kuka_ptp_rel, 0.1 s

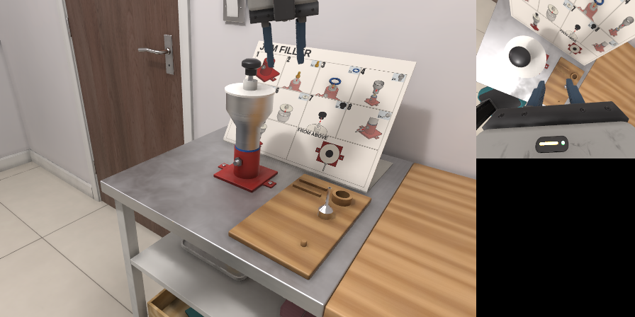R joints -15 33 77 6 56 119, 697 188 1135, 21 14 -97, 94 -30 16, 42. Torso joints 555. Camera 455 -395 1241, 24 86 -45, 97 -25 3

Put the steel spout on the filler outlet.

PTP_REL {A1 0.93, A2 1.31, A3 -0.74, A4 -0.70, A5 -0.01, A6 -4.53}
